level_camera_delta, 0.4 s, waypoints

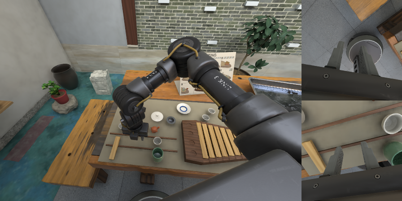R -65 567 285, 1 100 7, 99 0 -12, 38. L -519 401 115, 0 100 0, 84 0 54, 32. Base. Head -18 46. Camera 660, 0 72 69, 100 0 0

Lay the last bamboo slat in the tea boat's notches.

R385510495503501501500 L500500500 E500500
